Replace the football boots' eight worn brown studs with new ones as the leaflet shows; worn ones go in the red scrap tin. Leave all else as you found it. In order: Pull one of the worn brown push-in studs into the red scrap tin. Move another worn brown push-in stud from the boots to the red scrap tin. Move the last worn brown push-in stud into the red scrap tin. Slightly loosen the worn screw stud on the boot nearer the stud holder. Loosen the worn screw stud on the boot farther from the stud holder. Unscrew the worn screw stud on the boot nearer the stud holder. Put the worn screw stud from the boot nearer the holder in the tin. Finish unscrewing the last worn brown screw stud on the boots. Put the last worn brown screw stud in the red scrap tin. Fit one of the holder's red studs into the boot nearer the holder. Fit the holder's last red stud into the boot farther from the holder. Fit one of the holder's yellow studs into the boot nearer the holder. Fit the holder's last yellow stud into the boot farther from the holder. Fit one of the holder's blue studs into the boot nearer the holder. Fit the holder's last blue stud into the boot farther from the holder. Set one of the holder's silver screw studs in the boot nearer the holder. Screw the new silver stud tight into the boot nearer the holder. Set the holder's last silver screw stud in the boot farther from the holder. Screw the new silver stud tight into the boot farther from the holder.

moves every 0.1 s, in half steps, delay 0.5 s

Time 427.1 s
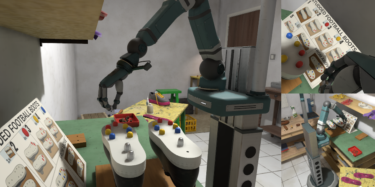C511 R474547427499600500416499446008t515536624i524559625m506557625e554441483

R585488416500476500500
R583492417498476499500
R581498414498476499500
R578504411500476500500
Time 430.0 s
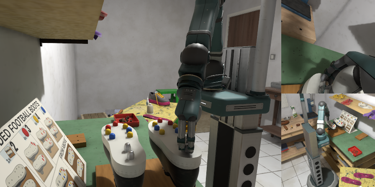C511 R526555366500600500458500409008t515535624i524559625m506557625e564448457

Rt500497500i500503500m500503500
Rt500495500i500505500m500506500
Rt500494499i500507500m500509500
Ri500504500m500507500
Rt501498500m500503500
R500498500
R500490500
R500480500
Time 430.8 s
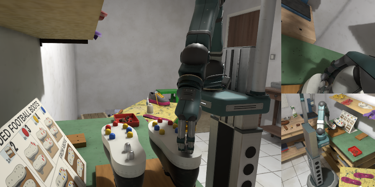C511 R526555366500600500458500409017t514531625i524562625m506561625e564448457

R500472500
R500468500503494503500
R502476501521462519500
R500488500537426537500
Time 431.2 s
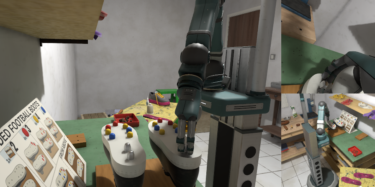C511 R526555366500600500458500409024t515527624i524565625m506566625e564448457

R500498500545404543500
R500500500546398542500
R500498500542396538500
R500498500540394533500
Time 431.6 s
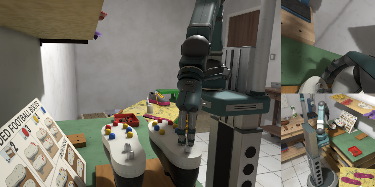C511 R526549366498600502462501408023t515528625i524565625m506566625e565447459

R500498500539392529500
R500500500538390526500
R500500500535390521500
R500500500533390516500
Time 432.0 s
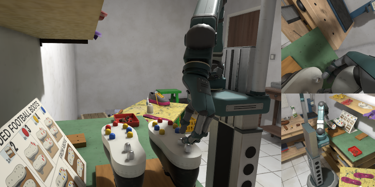C511 R525548367461590518523529407023t515528625i524565625m506566625e565449455

R500500500532390512500
R500500500529390507500
R498500499529390503500
R497502501524398497500
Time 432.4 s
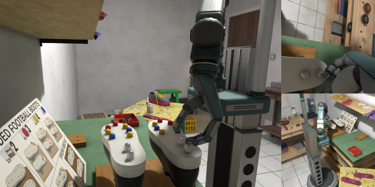C511 R524548366435576499570558458023t515528625i524565625m506566625e565453451

R499514502516436497500
R500524500505482497500
R501518498500540500500
R499514497500586500500i500503501
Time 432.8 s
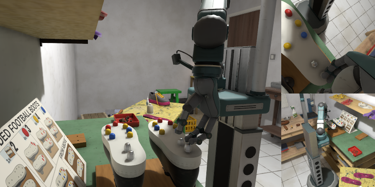C511 R525547364444575466569565531023t515528625i524565625m506566625e565455448

R497510495500610500500i500505502m500504502
R497510495500616500500i500506502m500505503
R495510496497618501500i500508503m501506504
R494510498497620501500m501507503
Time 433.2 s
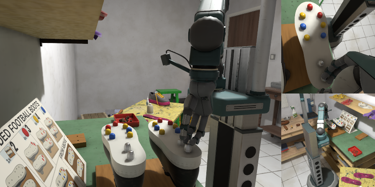C511 R525550365459580456555560558020t515528625i524562624m506563624e563458445

R494512498500622500500i501509502m501507503
R494512500500622500500i501510502m501507503
R495512503500622500500m501507503
R495512503500622500500i501511502m501508504
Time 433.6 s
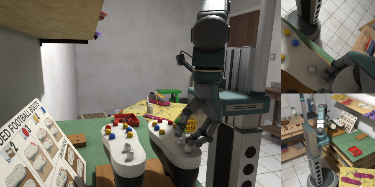C511 R525550366440580497580560505020t515528625i523561624m506562624e563462442

R497514503500622500500i501511502m501508503
R496514505500622500500i501512502m501508503
R498514506500622500500
R499516504501624498500i501512502
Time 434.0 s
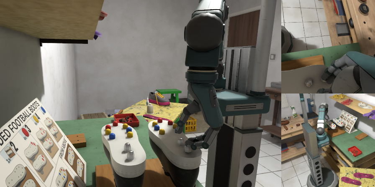C511 R525549367458580543556560443021t515527625i523562625m506564624e560467438

R501516504501624498500i501512502m501508504
R501516504503622499500i501513502
R501516504503620499500
R503516503503620499500i501513502m501509503
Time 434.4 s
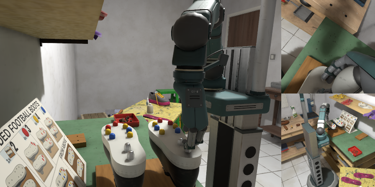C511 R527549368504580560494560420022t515527625i524564625m506565625e557468438

R503516503503618499500i501514502
R504516501503618499500
R504516501503616499500
R504516501501614498500
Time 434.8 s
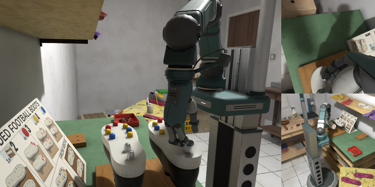C511 R528549367548580535435559452022t515527625i524564625m506565625e556465442

R504518499503614499500i501514501m501509503
R504518499503614499500
R504518499503612499500i501514502
R503516499503612499500
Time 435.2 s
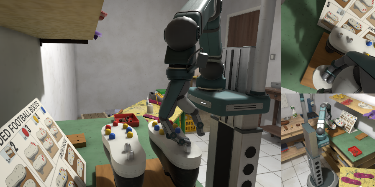C511 R528549365559580488421560515023t515528625i524564625m506565625e557460445

R503516497503612499500
R503516497501604498500i500514502
R503506499500568500500
R501494498500530500500i500514502
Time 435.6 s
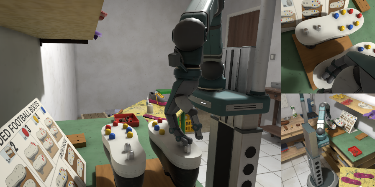C511 R528549364533580449456561566023t515528625i524565625m506565625e560457448

R501494498
hold
Ri500506501m500501501
Ri501505501m500499500
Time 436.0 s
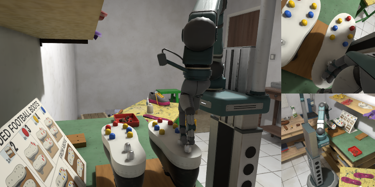C511 R526549364491579440512561579024t515528625i524566625m506566625e562456448

R502502501500494500500i500494500m500498500
R499502502500456500500i500490499m500498499
R499500502500414500500i499490498m500496498
R498500499500392500500i499492498m499496498
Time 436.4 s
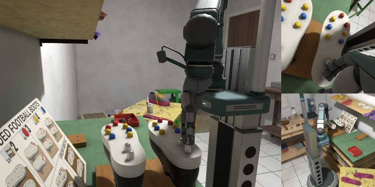C511 R526548363487580441516561578031t515527625i524573627m507572628e563456448

R499500497500388500500i499492498
R499500496500386500500i499491498m500498499
R501500496498386499500i499490498
R503500499497384501500i499490498
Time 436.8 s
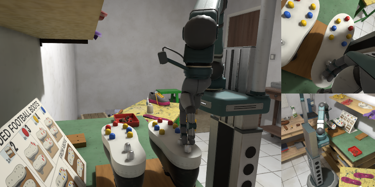C511 R527548364500580440500560580029t515527625i524572627m507570627e563456448

R503500499498384499500i499492498
R500500500500384500500i500501500
R498500499500384500500i500504501
R500500500500382500500
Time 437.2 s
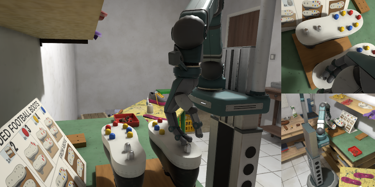C511 R528548364539580454449560562026t515527625i524571626m506567626e560457448

R500498500500380500500
R500500500500378500500
R500500500500378500500
R500500500500376500500
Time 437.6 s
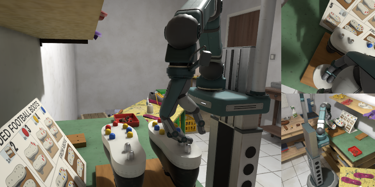C511 R529548366560580504420560496022t515528625i523562624m507566625e557460445

R499500502500376500500
R500500500500376500500
R500500500500376500500
R500500500500376500500
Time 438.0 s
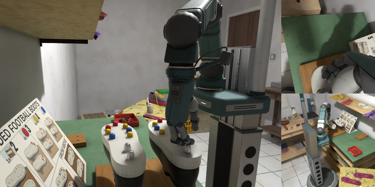C511 R528548368537580548452560437023t515528625i523565625m507566625e556465441

R499500502500376500500
R501500503500378500500
R500498500500378500500
R500498500500378500500
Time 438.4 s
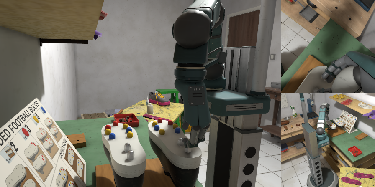C511 R526548368486580559518560422023t515528625i523565625m507566625e558468439

R500500500500380500500
R501500503500380500500
R500500500500382500500
R500498500500384500500
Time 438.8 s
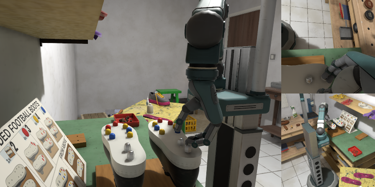C511 R525548367446580527572560465023t515528625i523565625m507566625e561465439

R500502500500392500500
R500512500500430500500
R500522500500480500500
R500518500500540500500
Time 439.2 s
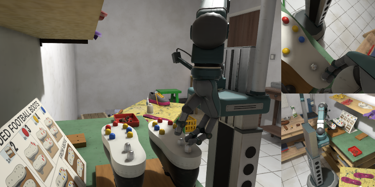C511 R525548365445580476573560531023t515528625i523565625m507566625e563460443

R499514497500588500500i501504501
R497512495501612498500i501506502m500503502
R497510497500620500500i502508502m500504502
R496510499500622500500i502509503
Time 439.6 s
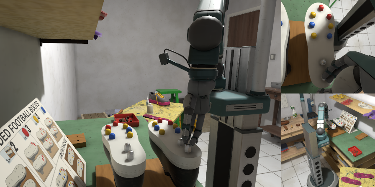C511 R526549364468580449542561568022t515528625i523563625m507565625e563457446

R494510498500622500500i502511503m500505503
R496510501500622500500i502512503m500506503
R495512503500624500500i502513503
R497512503501626498500i502513503m500506503
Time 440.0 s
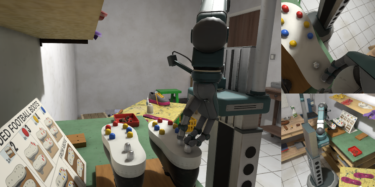C511 R525550365445580475573560532019t515528625i523560624m506563624e563460444

R497512503501626498500i502514503
R497512503501626498500i503515503m500507503
R498514506501628498500i503516502
R499514504501628498500i503516502m501507502
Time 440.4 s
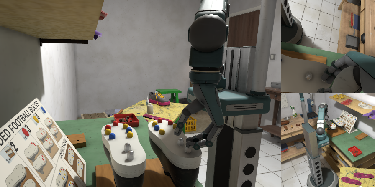C511 R525550366445580525572560466020t515528625i523561624m506564625e561465440

R501514504503626499500i503517503
R503514503503626499500i503518503
R503514503501624498500
R504514501500624500500i503519503
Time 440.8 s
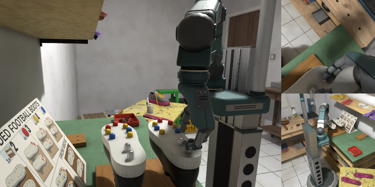C511 R526550367479580556528560425021t515528625i523562625m506564625e558468438

R504514501503624499500m501504501
R504514499503622499500i503520503
R505514497503620499500m501503501
R503514497501618498500i503521503
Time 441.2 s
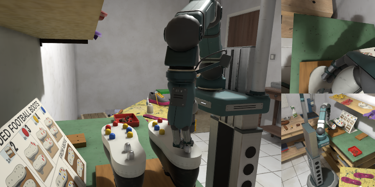C511 R527550368536580548452560436022t515528625i524562624m506567626e556467440

R503516497501618498500m501502501
R503516497503618499500i503522503
R501516496503618499500i503522502m501501500
R501516496503616499500i503523502m501500500
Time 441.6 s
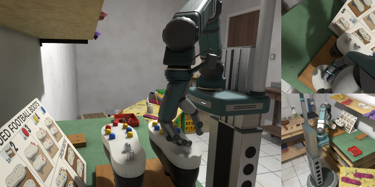C511 R529549367560580504420560494023t515528625i524563625m506568626e557462444

R501516496503614499500
R499516497503614499500m501499500
R499514497501608498500i503524503
R499502497501572498500m501498500
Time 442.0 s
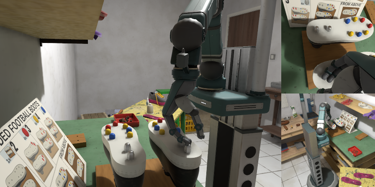C511 R528549365543580458442560554023t515528625i524563625m506568626e559457448

R498492499i502525503
R499496502503506499500i502523501m500498499
hold
R501502503i500503500m499500500
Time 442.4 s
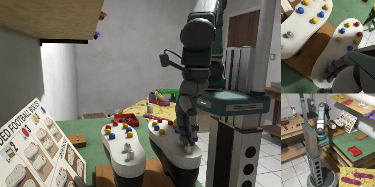C511 R527549364500579439499561579023t515528625i524563625m507568626e562456448

Ri498484499m499500500
Ri498480498
hold
R500500500500476500500i500493499
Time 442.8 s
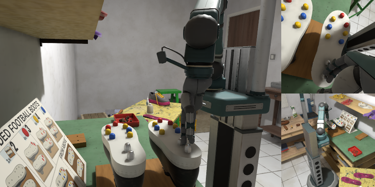C511 R526548364488580441516560578032t515528625i526583628m507566625e563456448

R500502500500434500500
R499502502500402500500i500499500
R499500502500388500500
R500498500500386500500
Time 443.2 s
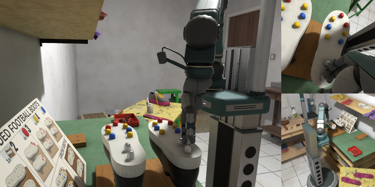C511 R526548364488580441517560578026t515527625i524570626m506566625e563456448

R500500500500386500500
R500500500500386500500
R498500499500386500500
R498500499500384500500
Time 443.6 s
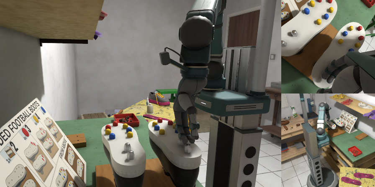C511 R527548364517580442477560577024t515528625i524566625m506566625e562456448

R500500500498382499500
R501500503498382499500
R500500500500382500500
R500500500500380500500
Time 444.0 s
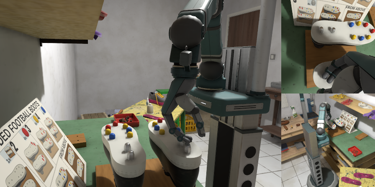C511 R529548365554580474429560536023t515528625i524566625m506566625e559458447

R500500500500378500500
R500500500500376500500
R499500502500376500500
R500500500500376500500
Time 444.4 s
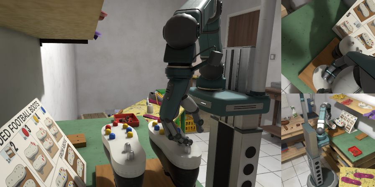C511 R529548367556580522426560471023t515528625i524566625m506566625e557462444

R502500501500378500500
R502500501500376500500
R499500502500376500500
R500500500500376500500
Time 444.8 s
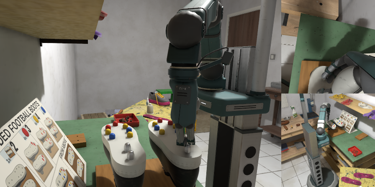C511 R527548368519580557475560424023t515528625i524566625m506566625e556467440

R500498500500378500500
R499500502500378500500
R499500502500378500500
R500500500500380500500
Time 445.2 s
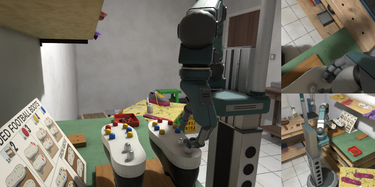C511 R525548368468580551543560433023t515528625i524566625m506566625e559467438

R500498500500382500500
R500500500500382500500
R500500500500384500500
R500506500500410500500
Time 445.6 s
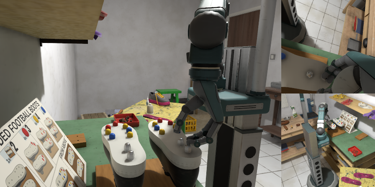C511 R524548366440580507579560490023t515528625i524566625m506566625e562463441

R500518500502454501500
R500522500500512500500
R501516498500568500500
R499512496500602500500i500505502
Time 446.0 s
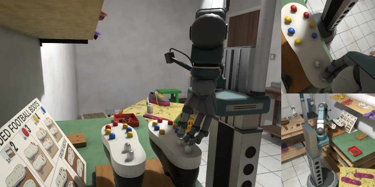C511 R525548364454580460560561552023t515528625i524566625m506566625e563459445

R497510495500616500500i501507502
R497510497500620500500i501509502m501504502
R496510499500622500500i501510502
R496510499500624500500i501511503m501505503
